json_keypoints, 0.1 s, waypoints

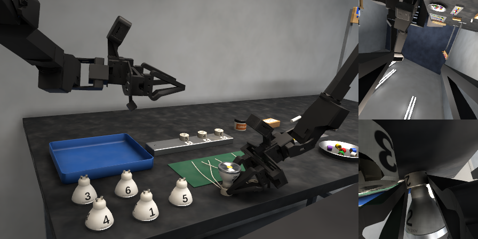R 332 -100 18, 29 79 -53, -94 35 0, 27. L 422 -3 237, -32 -95 -6, 95 -32 2, 66. Camera -93 355 347, 77 -56 -29, -57 -82 6
{"right": {"points": [296.2, -195.2, 81.6, 353.5, -108.0, 17.9, 309.5, -91.8, 17.7]}, "left": {"points": [460.5, 110.1, 244.6, 462.8, -17.1, 237.6, 381.4, 10.5, 236.3]}}

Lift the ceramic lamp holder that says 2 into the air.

{"right": {"points": [295.6, -195.4, 82.4, 350.8, -107.7, 18.2, 311.1, -93.1, 17.9]}, "left": {"points": [459.3, 111.0, 245.3, 462.1, -16.2, 238.3, 380.6, 11.1, 237.2]}}
